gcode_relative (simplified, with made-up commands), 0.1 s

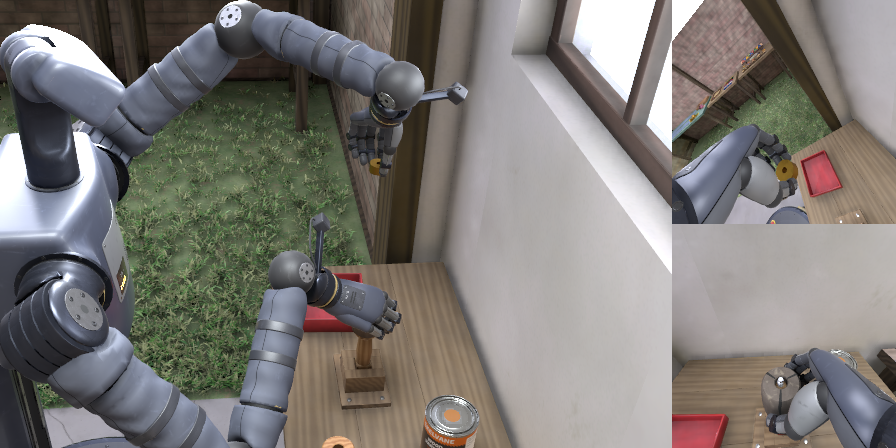R 532 34 182, 22 53 -82, 92 -38 0, 52, tips 15 12 124, 21 79 125, 4 80 125, -12 75 122, -27 76 109. L 560 163 407, -1 -1 -100, 8 -100 0, 24, tips 14 -27 124, 21 -65 125, 4 -67 125, -12 -61 122, -28 -62 110. Base. Camera 294 -1014 1117, 13 81 -57, 99 -13 4

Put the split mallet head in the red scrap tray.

T1 G91 G1 X0.2 Y-0.1 Z10.5 A-0.1 B0.2 C0.0 S37.0
T2 G91 G1 X0.0 Y0.0 Z0.0 A0.0 B0.0 C0.0 S9.0
